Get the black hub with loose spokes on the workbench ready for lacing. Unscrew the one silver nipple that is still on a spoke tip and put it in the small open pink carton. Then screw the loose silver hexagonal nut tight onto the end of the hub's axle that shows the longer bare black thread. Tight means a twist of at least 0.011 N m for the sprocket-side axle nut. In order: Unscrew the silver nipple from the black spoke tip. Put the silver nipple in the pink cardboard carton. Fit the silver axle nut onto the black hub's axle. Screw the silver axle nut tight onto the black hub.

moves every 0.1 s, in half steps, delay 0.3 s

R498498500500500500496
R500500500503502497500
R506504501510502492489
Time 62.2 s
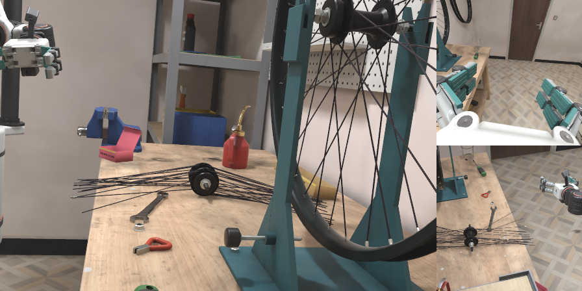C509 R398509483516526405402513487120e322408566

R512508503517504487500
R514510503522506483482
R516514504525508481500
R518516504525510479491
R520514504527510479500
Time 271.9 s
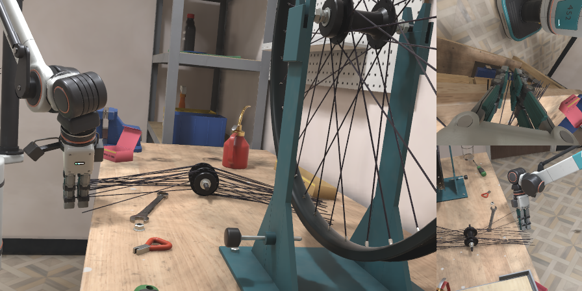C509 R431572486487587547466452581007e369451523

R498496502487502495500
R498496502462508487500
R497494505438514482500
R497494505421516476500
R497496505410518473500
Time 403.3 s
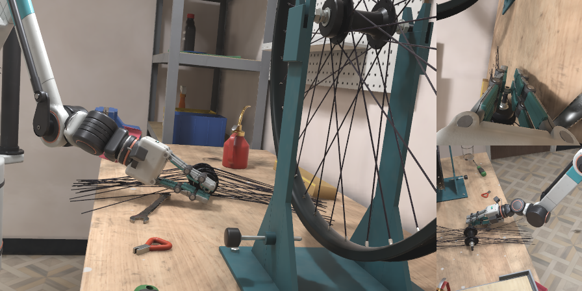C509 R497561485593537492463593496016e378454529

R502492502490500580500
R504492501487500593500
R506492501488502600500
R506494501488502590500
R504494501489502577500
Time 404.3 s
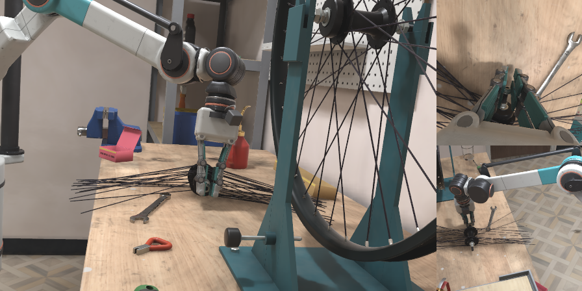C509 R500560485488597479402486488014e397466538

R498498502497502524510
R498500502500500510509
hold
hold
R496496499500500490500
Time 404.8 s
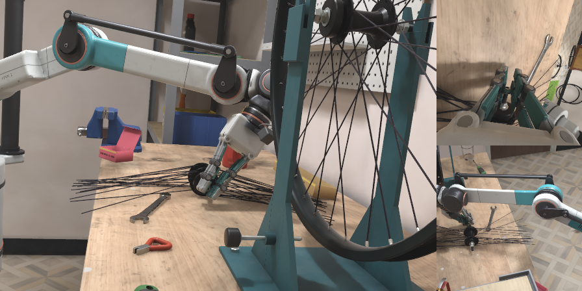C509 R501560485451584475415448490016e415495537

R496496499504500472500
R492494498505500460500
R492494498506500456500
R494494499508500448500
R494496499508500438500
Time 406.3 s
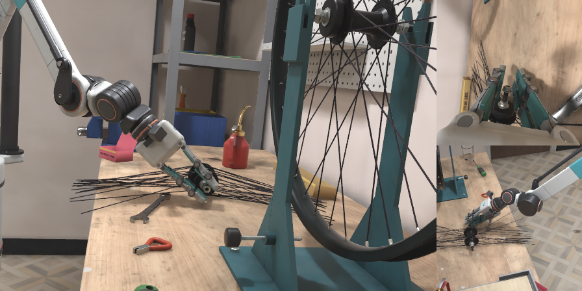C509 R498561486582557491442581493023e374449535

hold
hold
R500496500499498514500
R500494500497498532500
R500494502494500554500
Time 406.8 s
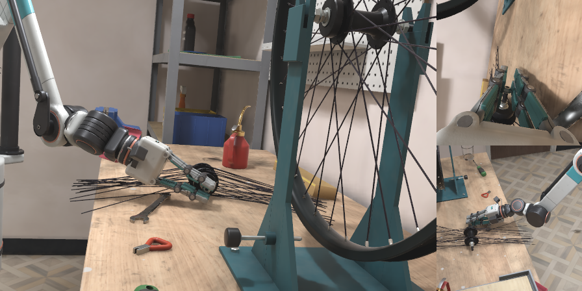C509 R497561485593537492463593496016e378454530

R502492502490502570500
R503492503489500586500
R506494501488500598500
R506494501486502597500
R506494501487502585500
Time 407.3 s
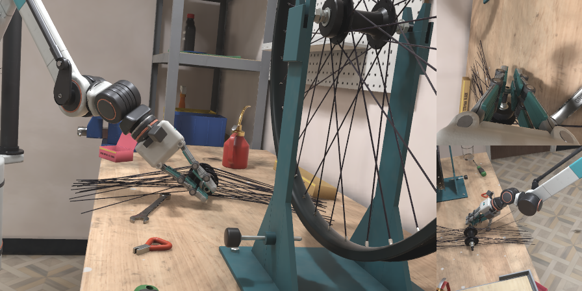C509 R498561485572569490431571491014e373447537

R504496501489502575500
R502496500491502568500
R502498500493502560500
R502500502494500554500
R502500502495500542500
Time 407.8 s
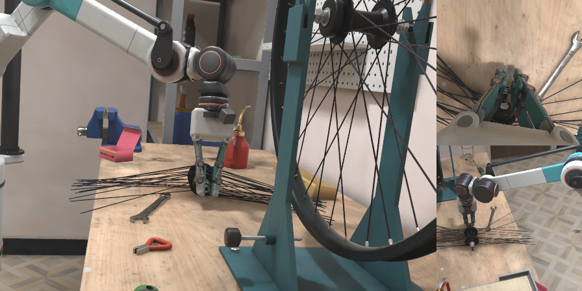C509 R500560485496598480401493487014e394463539

R500500502497502532510
R498498500498502518509
hold
hold
hold
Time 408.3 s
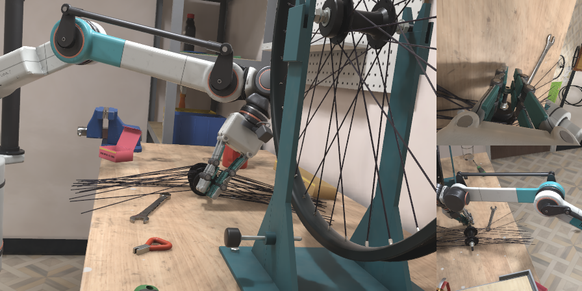C509 R501560486453584475415449490014e414493537

R498500500
hold
hold
hold
hold
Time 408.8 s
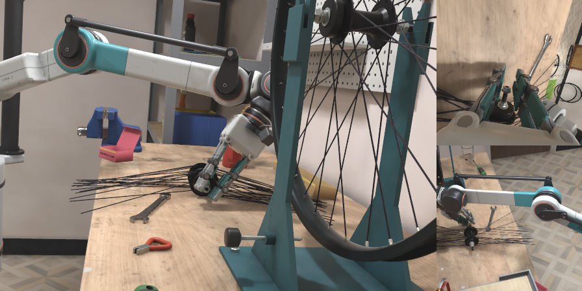C509 R501560486451583475416447490023e415496537

hold
R496496499502498482500
R494494501504498464500
R489492502506500456500
R494494501507500452500
R495496497508500444500
R492496498509500434500
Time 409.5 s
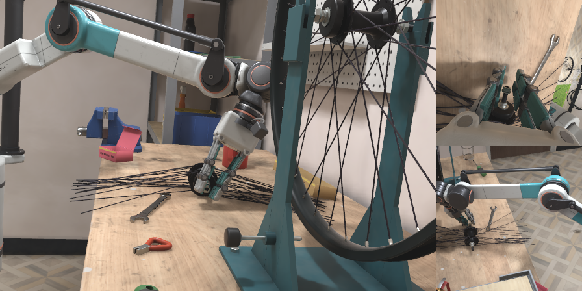C509 R500560486466591476408462489023e409484538

R490494498510500428500
R490496500511500414500
R490500498513500398500
R488500497513500398500
R491500496512500410500
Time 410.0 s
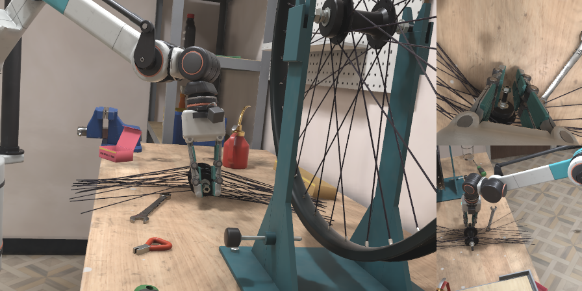C509 R499560486524596484403522488023e386455539

R495502497511500425500
R497500497507500442500
R496500499504500462477
R496500499502500482500
hold
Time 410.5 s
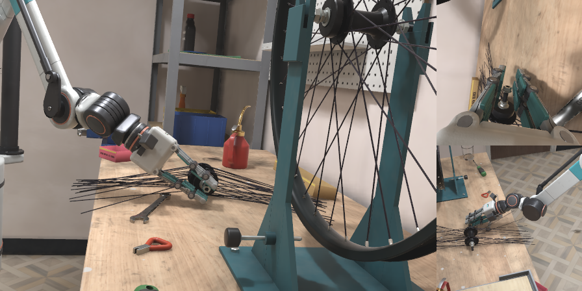C509 R497561485588548492452587494023e374449534

hold
R500496500501500506500
R500494500497498522500
R500494500495498542500
R502492502492500562500
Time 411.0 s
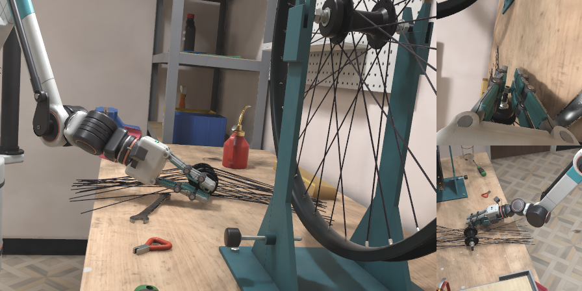C509 R497561485593537492463593495016e378454530

R502492502491502578500
R503492503488502591500
R506492501486500599500
R508494502488502591500
R506496501488502579500
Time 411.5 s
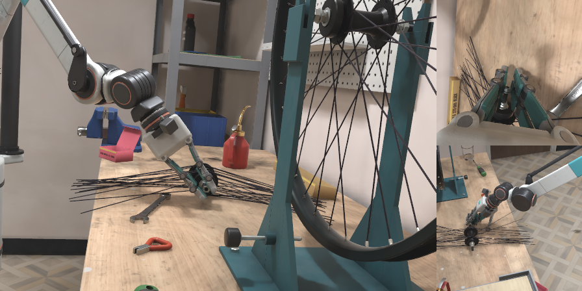C509 R498561485566575490425565490014e373447538

R504496501490502572500
R504498501492502564500
R503500503494500556500
R502500502495500548500
R500500502496502538500
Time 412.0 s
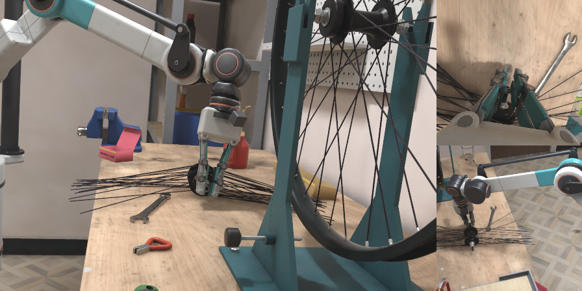C509 R500560486483596478403480488014e396466539

R498500502497502524510
R498500502500500510509
hold
hold
R498498500500500492500
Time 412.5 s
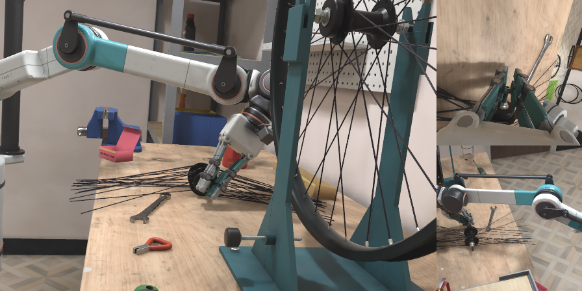C509 R501560486452584475415448490014e414494537

R497498497504500474500
R494496499505500460500
R492492500506500454500
R492494500508500448500
R492496498508500438500
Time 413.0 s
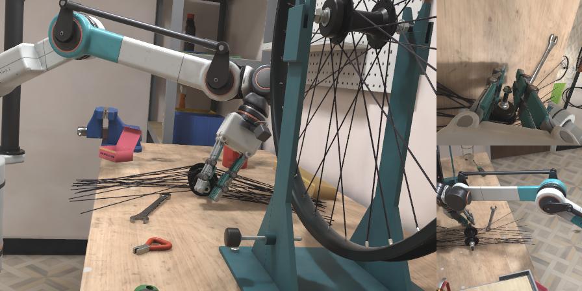C509 R501560486458587475412455489023e411487538

R492494498510500430500
R490496498511500423500
R490500498513500407500
R490500498513500396500
R490498498511500404500
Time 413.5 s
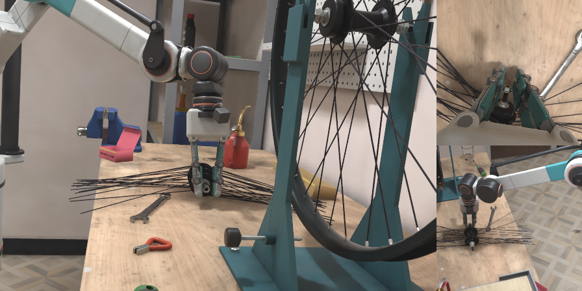C509 R499560486516597483402514488023e388457539

R493500496511500416500
R495502497509500432500
R495500497507500450477
R496498499504500472500
hold
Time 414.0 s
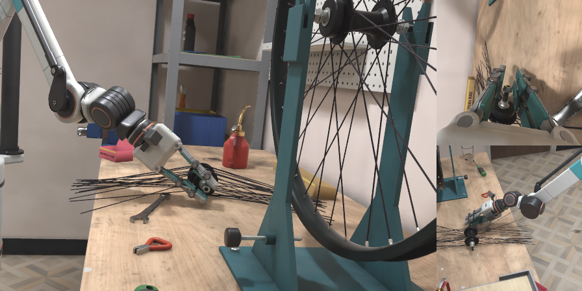C509 R497561486585552491447585493023e374449535

R498498500
hold
R498496500497500514500
R500494500495500532500
R502492502494500554500
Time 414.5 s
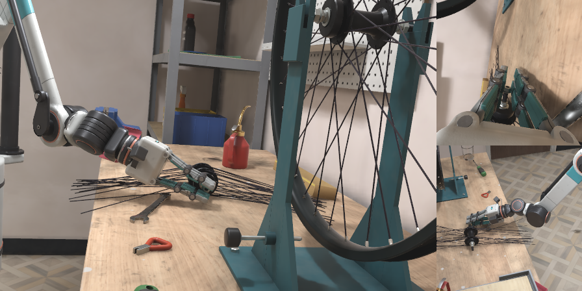C509 R497561485593537492463593496016e378454530

R502492502492500572500
R502492502489500586500
R504492501488500598500
R506492501486502597500
R506494501487502585500
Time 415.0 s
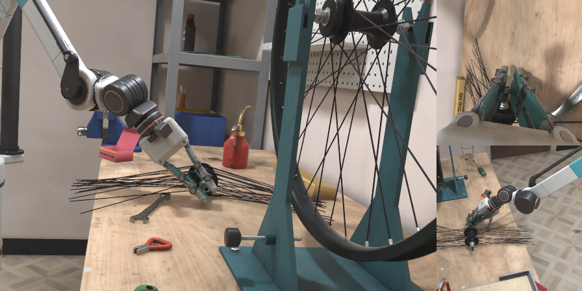C509 R498561486566575490425565490014e373447537

R506494501489502575500
R504496501491502568500
R504498501493502560500
R502498500494502552500
R502498502495500542500
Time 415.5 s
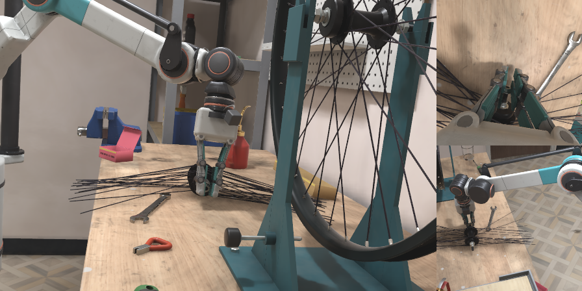C509 R500560486489597479402486487014e394463539

R500500502497500532510
R498500502498502518509
hold
hold
hold
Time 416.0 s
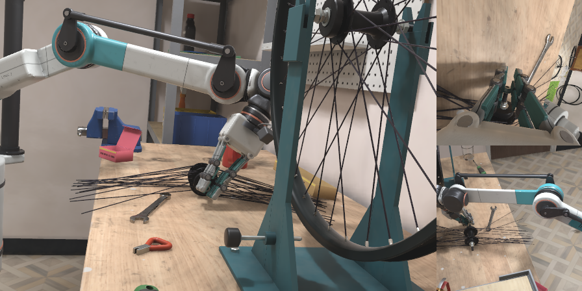C509 R501560486452584475415448489021e414493537

hold
R497496497502500480500
R495496497504500462500
R490492498506500454500
R494494499507498450500
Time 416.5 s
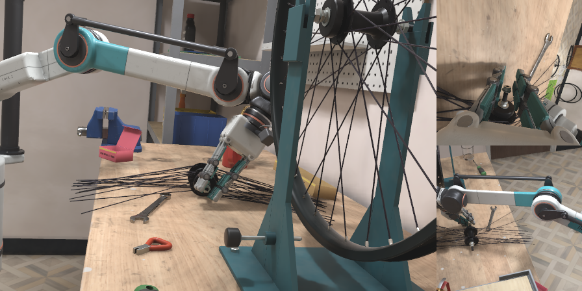C509 R501561486452584475415449490023e415495537

R494496499509500443500
R492496498509500432500
R490494498510500426500
R490498498512500410500
R490500498513500396500
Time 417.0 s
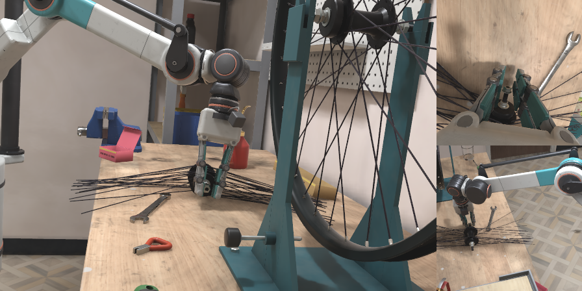C509 R500560486498598481401495488023e396465539

R488498497512500402500
R490500498512500412500
R495502497510500426500
R495500497508500446500
R496500499504500466477
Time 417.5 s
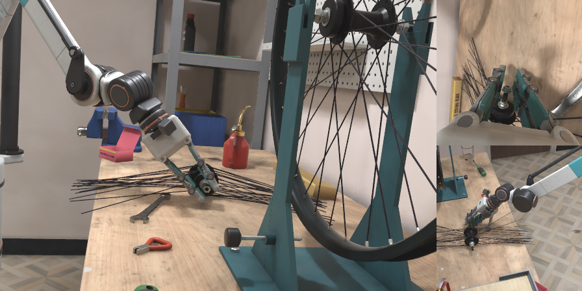C509 R498561486574567490432573491023e373447538

hold
R498498500501500496500
hold
hold
hold
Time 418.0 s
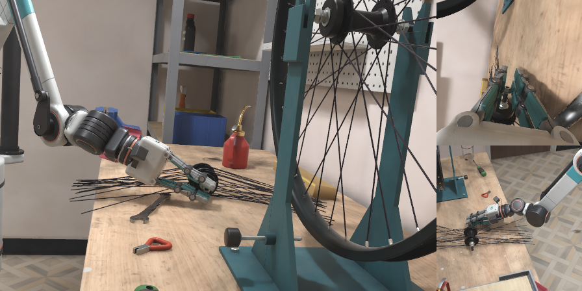C509 R497561485593537492462593495016e378454530

R498496500500500510500
R500494500498500528500
R500494502494500546500
R502494502492500564500
R503492503490500580500
R506492501487500593500
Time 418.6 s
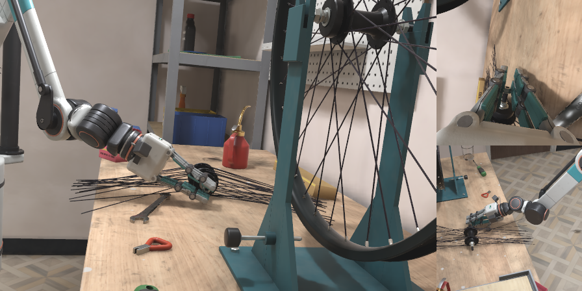C509 R497561485588546492453588494016e376451532

R506492501486502599500
R506494501488502590500
R506494501491502578500
R504496501490502572500
R502498502492500562500
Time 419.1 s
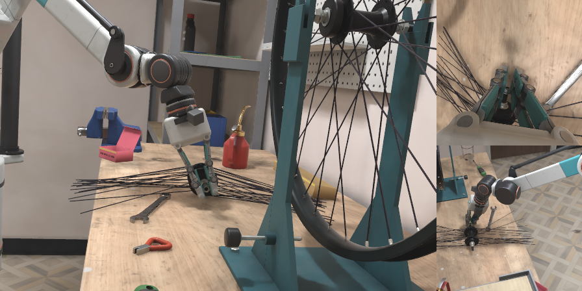C509 R499560485529594485405528487014e381452539

R503500503494500556500
R502500502494500546500
R502500502496500534510
R498500502497502522509
hold
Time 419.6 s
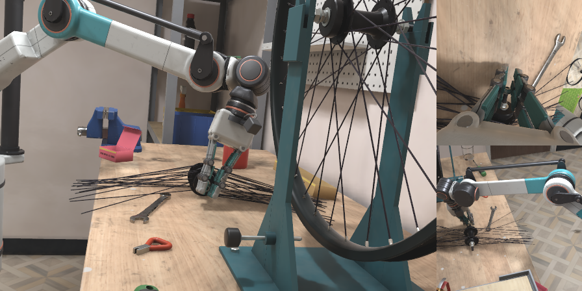C509 R500560486466591477408463488014e408481538

hold
hold
R498498500503498488500
R496496499505498470500
R492494498505500460500
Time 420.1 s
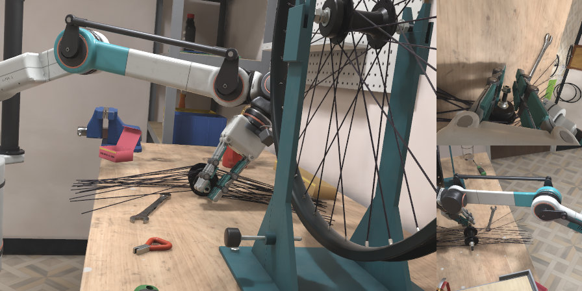C509 R501560486450583475416447490023e415496537

R492494498506502456500
R494496499508500448500
R494496499508500438500
R490494498510500430500
R490496498512500421500
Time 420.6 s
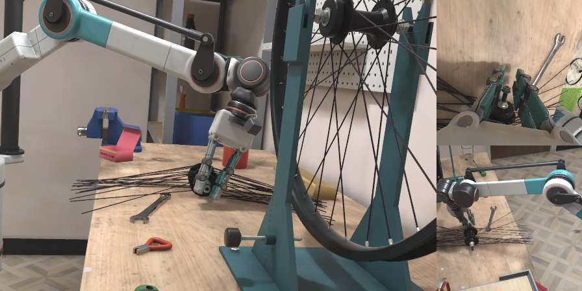C509 R500560486470593477406467488023e404475538

R490498498514500403500
R490500498513500396500
R490498498511500406500
R492500498511500416500
R495502497509500434500
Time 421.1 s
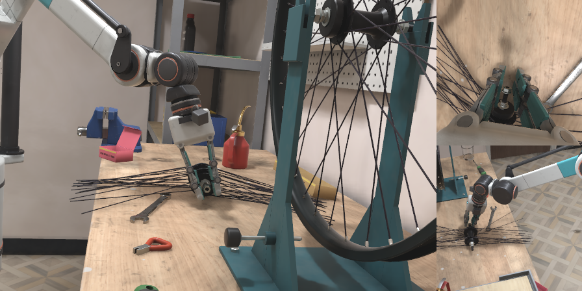C509 R499561486534593486406533488023e377449539

R495502497506500454477
R496500499503500476500
R498498500502500492500
R500496502500500498500
hold
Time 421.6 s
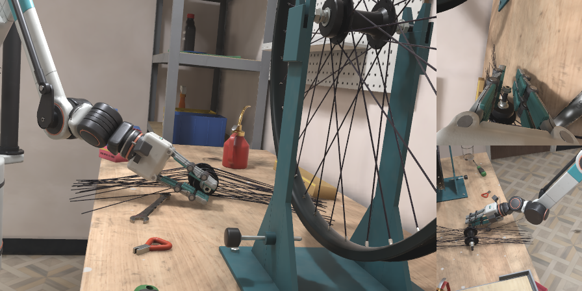C509 R497561485591540492459591495023e377453530

hold
R498498500500500502500
R500496500498500516500
R500494500496500534500
R502494502494500556500
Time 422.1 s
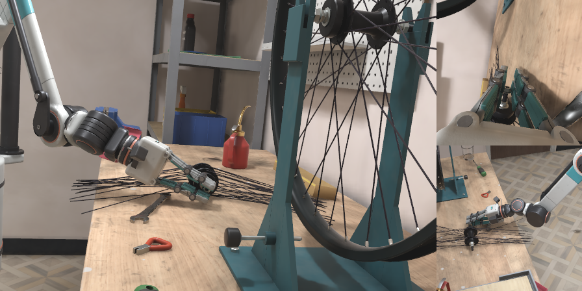C509 R497561485593537492463593496016e378454529

R502494502490500572500
R503494503489500586500
R506494501486500597500
R506494501486502597500
R506494501487502585500
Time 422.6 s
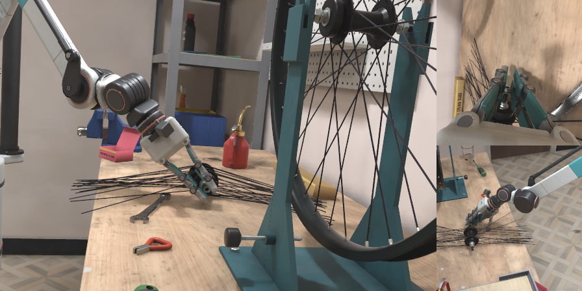C509 R498561485564576490423564490014e373447537

R506496501489502575500
R504498501491502566500
R502498500493500558500
R502498500492500552500
R500500500495500542500
